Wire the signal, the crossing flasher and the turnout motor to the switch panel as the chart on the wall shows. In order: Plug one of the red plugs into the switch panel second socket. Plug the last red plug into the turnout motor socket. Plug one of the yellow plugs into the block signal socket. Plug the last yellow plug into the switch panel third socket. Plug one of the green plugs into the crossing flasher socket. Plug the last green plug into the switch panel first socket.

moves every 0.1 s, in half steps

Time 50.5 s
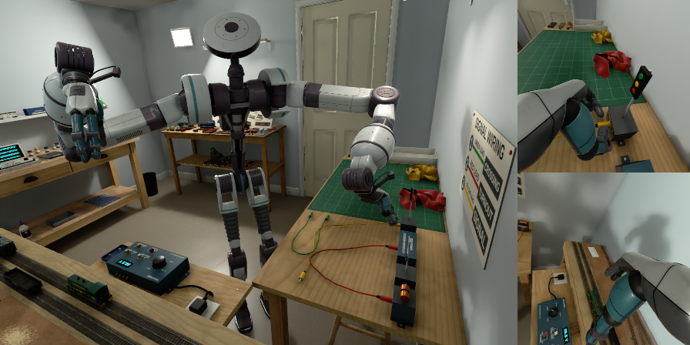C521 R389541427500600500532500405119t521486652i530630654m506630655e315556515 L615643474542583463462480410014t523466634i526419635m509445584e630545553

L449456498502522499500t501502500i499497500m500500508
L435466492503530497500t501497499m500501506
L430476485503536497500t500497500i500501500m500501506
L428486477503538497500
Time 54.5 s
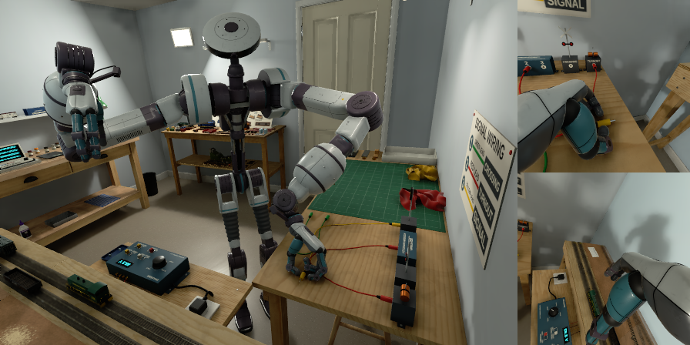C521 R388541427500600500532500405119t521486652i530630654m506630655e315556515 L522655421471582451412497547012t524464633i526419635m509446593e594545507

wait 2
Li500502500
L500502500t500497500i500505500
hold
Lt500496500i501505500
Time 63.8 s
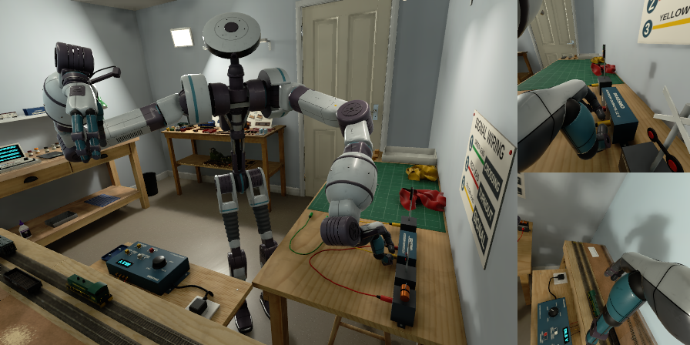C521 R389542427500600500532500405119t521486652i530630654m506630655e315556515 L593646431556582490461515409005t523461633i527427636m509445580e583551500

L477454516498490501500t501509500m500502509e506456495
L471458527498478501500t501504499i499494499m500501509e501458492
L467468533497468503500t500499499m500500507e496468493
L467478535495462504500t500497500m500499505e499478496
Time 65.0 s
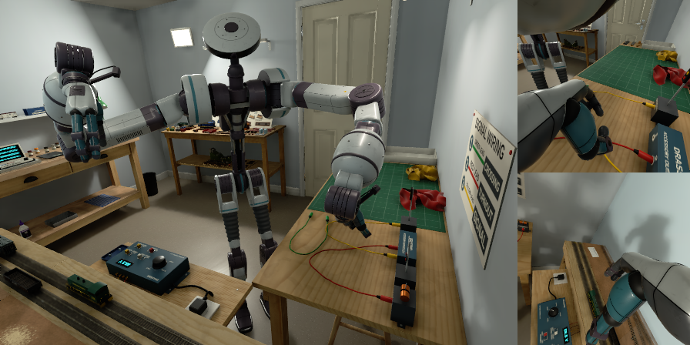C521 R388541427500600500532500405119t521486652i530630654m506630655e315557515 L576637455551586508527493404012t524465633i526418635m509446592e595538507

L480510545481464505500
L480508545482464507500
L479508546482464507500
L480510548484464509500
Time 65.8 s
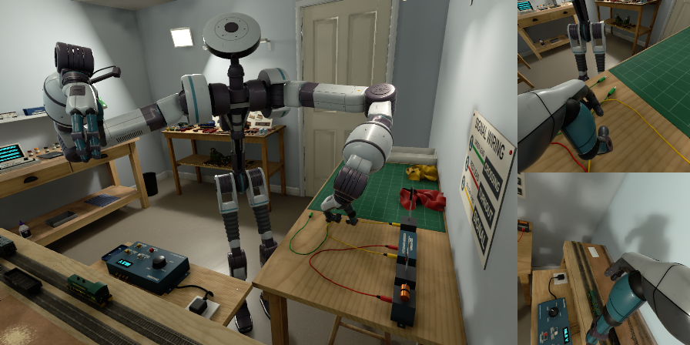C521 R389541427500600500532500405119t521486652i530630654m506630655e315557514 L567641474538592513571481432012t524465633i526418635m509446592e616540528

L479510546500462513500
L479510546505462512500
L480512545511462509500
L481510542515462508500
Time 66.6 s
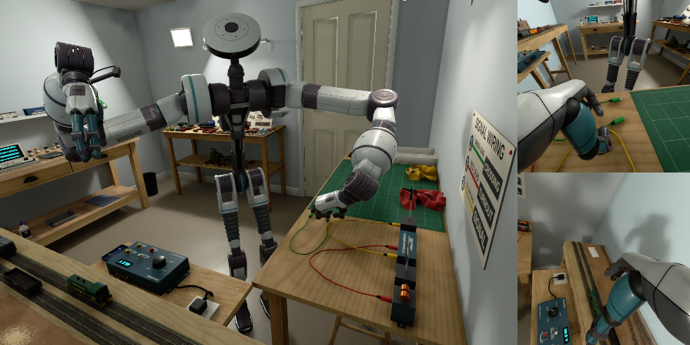C521 R389541427500600500532500405119t521486652i530630654m506630655e315557514 L558644493516589542596496473012t524465633i526418635m509446592e625547544

L490506522510486502500
L496502508
hold
hold
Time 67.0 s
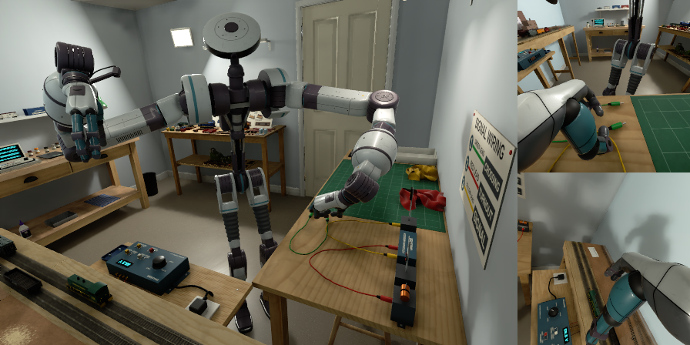C521 R388541427500600500532500405119t521486652i530630654m506630655e315557515 L557645495514588545597497477012t524465633i526418635m509446592e626548545

L502510514
L503518529500498500500
L505526537500496500500e511502525
L506526535
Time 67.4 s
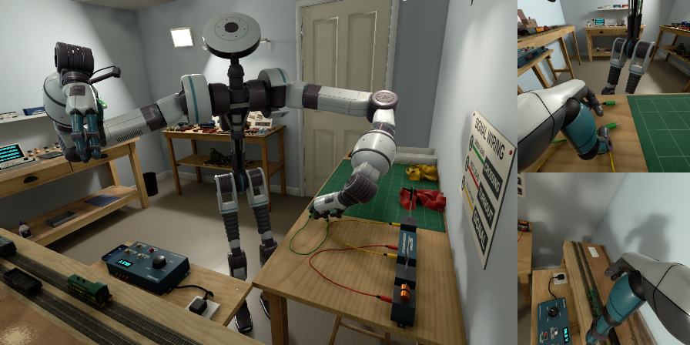C521 R389541427500600500532500405119t521486652i530630654m506630655e315557515 L558649501513588546598497478012t524465633i526418635m509446592e627549549

L503530526498498501500
L500534516
L501530507
L501522502
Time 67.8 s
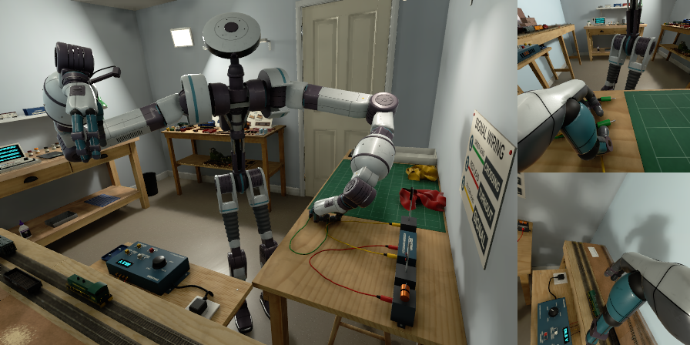C521 R388541427500600500532500405119t521486652i530630654m506630655e315556515 L558655504512588545598498479012t524465633i526419635m509446592e627552551

L501512502
L501508502500500500500
Lt500498500i500503500m500500499
Lt500495499i500505499m500501496
Lt500491497i500508497
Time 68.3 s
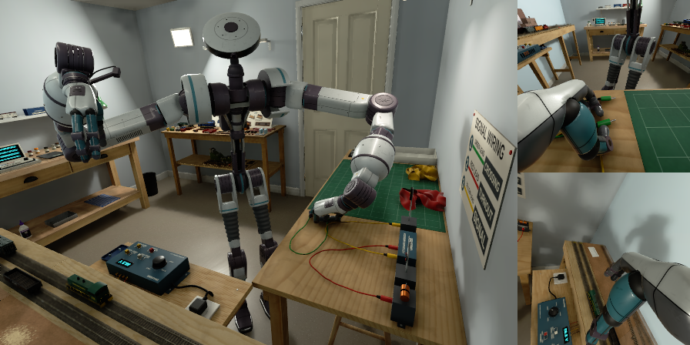C521 R388542427500600500532500405119t521486652i530630654m506630655e315556515 L558655504512588545598498479010t525464632i527421634m509446591e627552551

L501506502t500491497i501509497m500500496
L501502502t500492497m500500496
L498500501t500495499i501505499m500500496
Lt500495499i501504499m500500496
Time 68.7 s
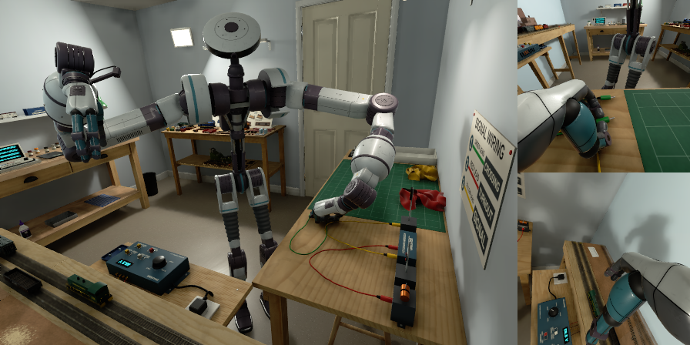C521 R389541427500600500532500405119t521486652i530630654m506630655e315556515 L558655504512588545598498479000t525456630i527428632m509446586e627552551

Lt500497501i500503501m500500496
Lt500499501i500501501m500500496
Lm500500496
Lt500498500i500502500m500499497
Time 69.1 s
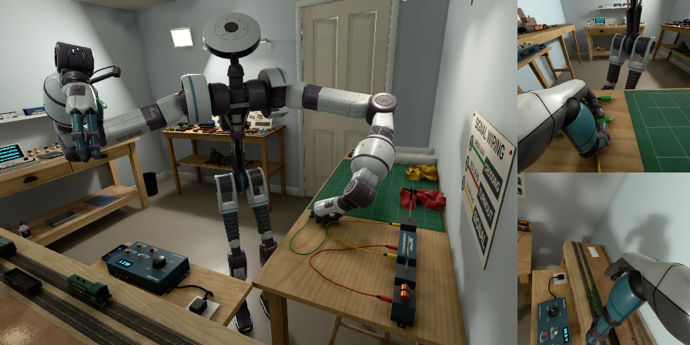C521 R388541427500600500532500405119t521486652i530630654m506630655e315556515 L558655504512588545598498479000t525456631i527428633m509446581e627552551

Lt500496499i500503499
Lt500495498i500504498m500498499
Lt500494498i501505498
Lt500491497i501508497
hold
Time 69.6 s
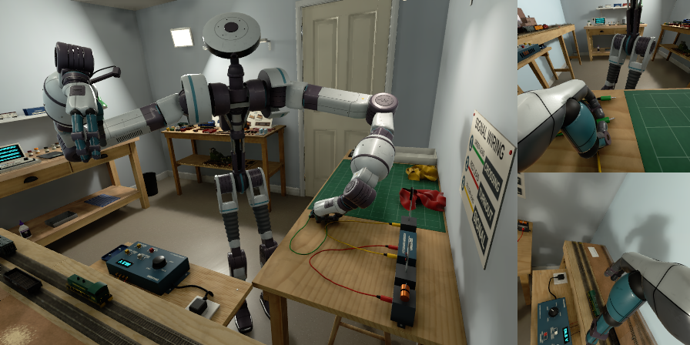C521 R388541427500600500532500405119t521486652i530630654m506630655e315556515 L558655504512588545598498479000t525455631i527428633m509444579e627552551

L500500500
hold
hold
hold
hold
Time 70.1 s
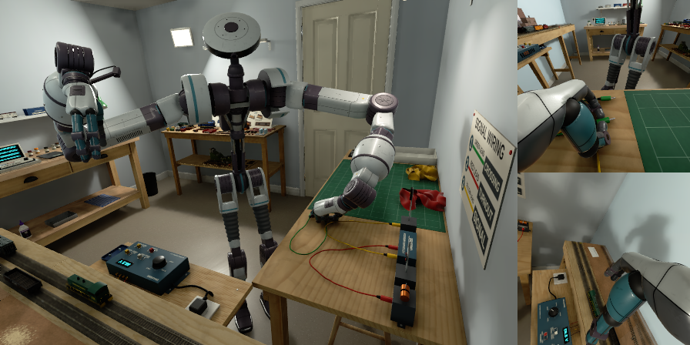C521 R388541427500600500532500405119t521486652i530630654m506630655e315556515 L558655504512588545598498479000t524455632i527428634m509444579e627552551

L501486504
L501470510
L492454522t501493497i501507497
L482446538t501497499i501504499m500500499
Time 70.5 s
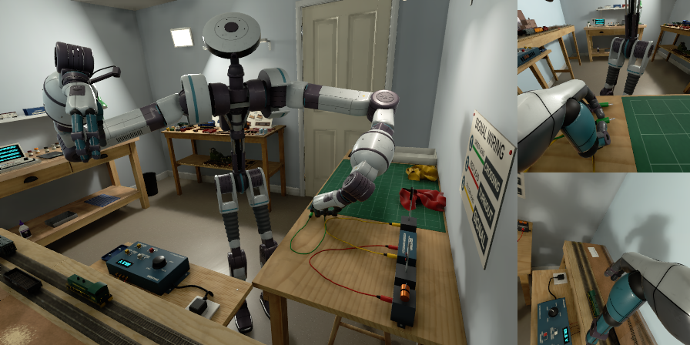C521 R389541427500600500532500405119t521486652i530630654m506630655e315556515 L557648507512588545598497479000t524455632i527428634m509444579e629549553

L465436548t501498499i501503499
L453430547t501497499
L442432530495510504500t501496498i501504498e505470503
L440440509488518505500t501494497i501506497m500500501
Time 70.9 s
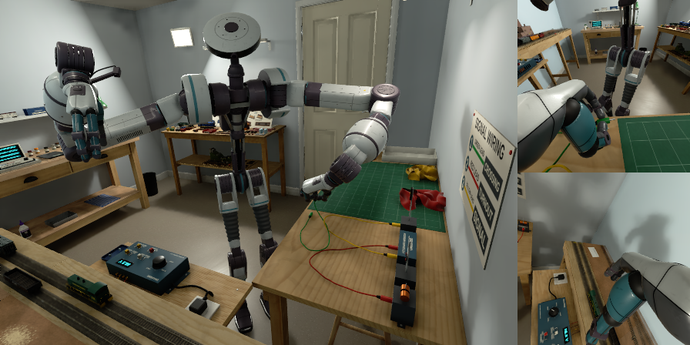C521 R389541427500600500532500405119t521486652i530630654m506630655e315556515 L548634515513590542597498474000t525455632i528428635m509444578e632543559

L437446485485524504500t501493497
L442452468484528503500t501494497
L449458452484530503500t500497499i500503499
L459464438483530501500
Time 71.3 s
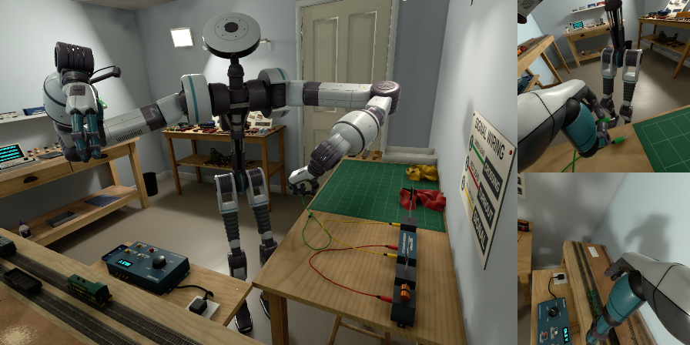C521 R388541427500600500532500405119t521486652i530630654m506630655e315556515 L536625507518594527590495456000t524455632i527428635m509444579e628539548

L465468427484530500500
L469470419486530496500t501496499i501504498
L474474413488532495500e448474413
L480478407491534495500e442474415
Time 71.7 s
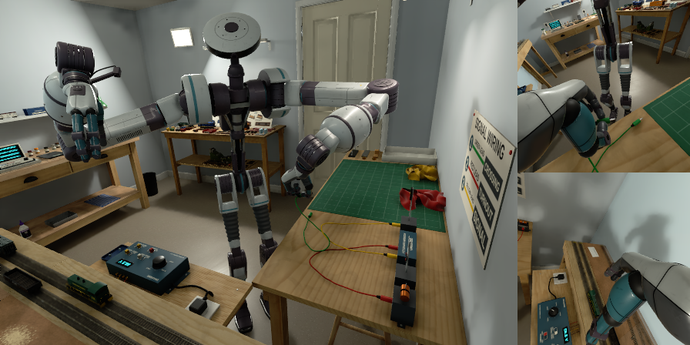C521 R389541427500600500532500405119t521486652i530630654m506630655e315556515 L531619490525596513578489438000t524455633i528428635m509444579e619535532

L490482401492536494500
L502486399495538494500t500495498i500506498
L514494402498538494500t501493497i501507497
L525500403499538493500t501492497
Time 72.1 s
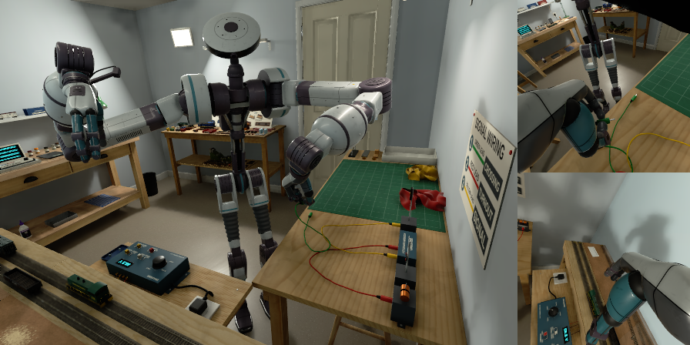C521 R388542427500600500532500405119t521486652i530630654m506630655e315556515 L531617469530595504558485420000t524455633i527429635m509444579e606533517

L532504405501538492500t502491496i502508496
L538506408502538493500t501490495i501509495
L539510410502538493500i501510495
L543516411502540493500t501489495i501511495e443496454
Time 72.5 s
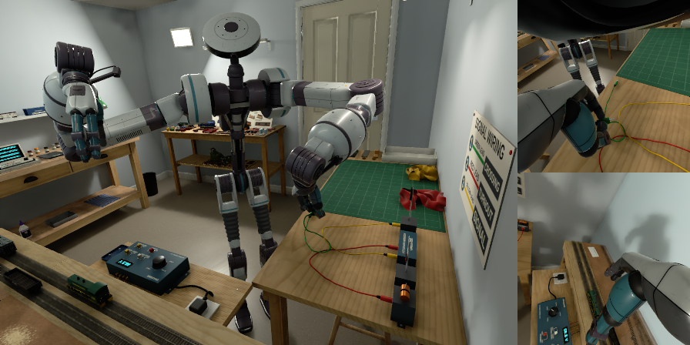C521 R388541427500600500532500405119t521486652i530630654m506630655e315556515 L539618449533594497534485407000t524455633i527429635m509444579e595533506

L547526419502540490500
L551534423499540490500
L554546431498538488500
L559554437496538485500
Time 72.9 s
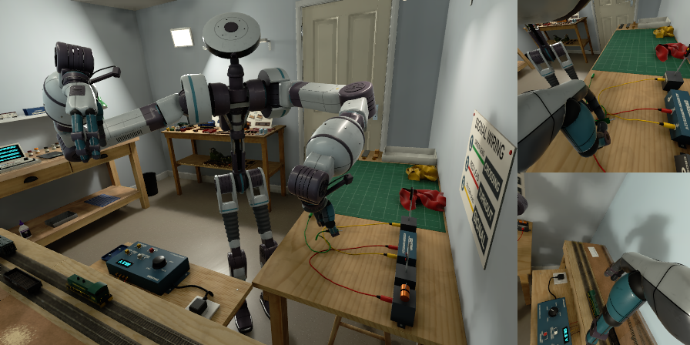C521 R388541427500600500532500405119t521486652i530630654m506630655e315556515 L549626433536592488507485401000t524455633i527429636m509444579e584534499

L563562444493540485500
L563564447491540486500
L563564450494540490500
L559564453495538494500
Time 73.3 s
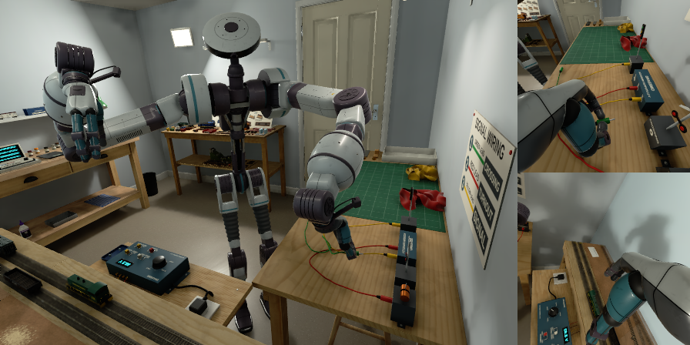C521 R388541427500600500532500405119t521486652i530630654m506630655e315556515 L561639421538589475478482404000t524455633i527429636m509444579e579539496

L557560462496534498500
L552554472494528500500
L547534479496520501500
L538518483497512500500
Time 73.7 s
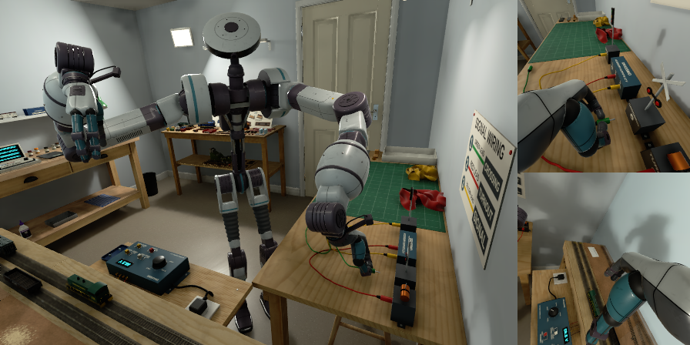C521 R389541427500600500532500405119t521486652i530630654m506630655e315556515 L571647414532589467462480410000t524455633i527429636m509444579e579543497

L525506492497506500500
L509504498
Lt502492497i502507496m500500499
L500500500t501495498i501505497
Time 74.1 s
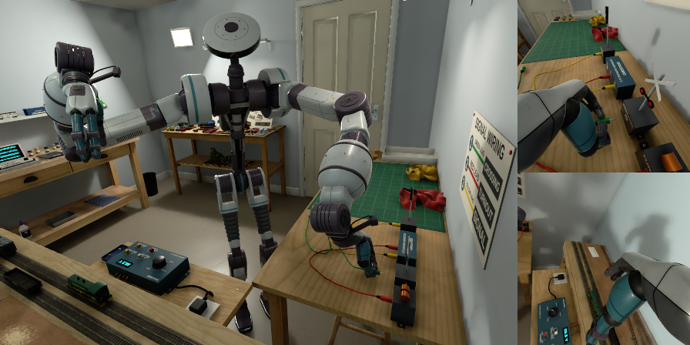C521 R388541427500600500532500405119t521486652i530630654m506630655e315556515 L573648414532588465461479410000t524455633i527429636m509444579e580543497

hold
L507500496
L515498490499504498500
L518498487
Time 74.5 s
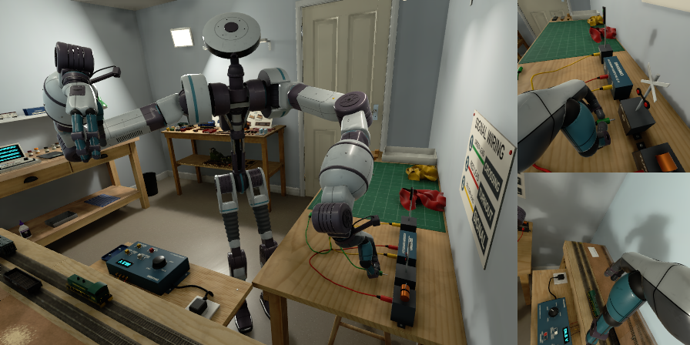C521 R388541427500600500532500405119t521486652i530630654m506630655e315556515 L575648412532588464459479411000t524455633i527429636m509444578e580543497

L517500489499504498500
L514500491
L510500494
L509500495
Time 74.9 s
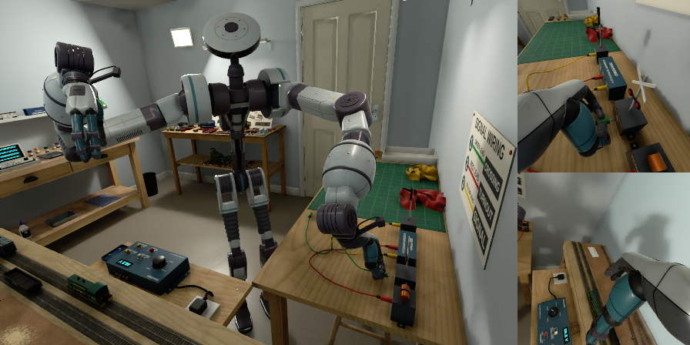C521 R388541427500600500532500405119t521486652i530630654m506630655e315556515 L577648411532588464458479412000t524455633i527429636m509444578e580543497

L509500495
L509500495
L509500495
L507500496
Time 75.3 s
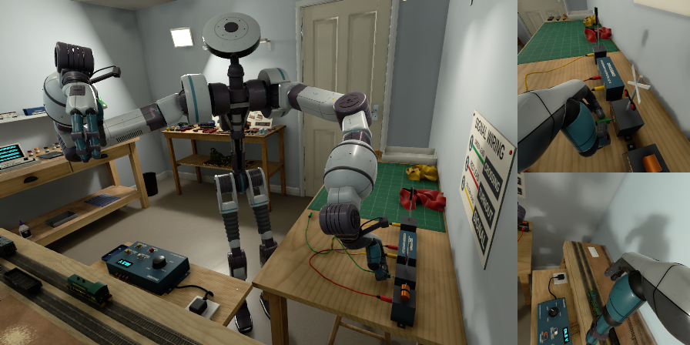C521 R388541427500600500532500405119t521486652i530630654m506630655e315556515 L579648410532588464458479412000t524455633i527429635m509444578e580544497

hold
Lt501494497i501507497m500500501
Lt502493496i502508496
Lt502491496i502509495
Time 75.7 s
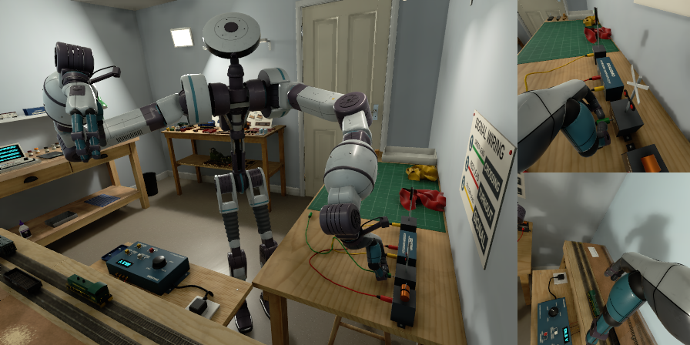C521 R388541427500600500532500405119t521486652i530630654m506630655e315556515 L579648410532588464458479412000t524455633i527429635m509444579e580544497

L506500498t503486493i503514492
L509502495500502500500t503481490i503519489
L513502494
L515500493500502500500i503519488
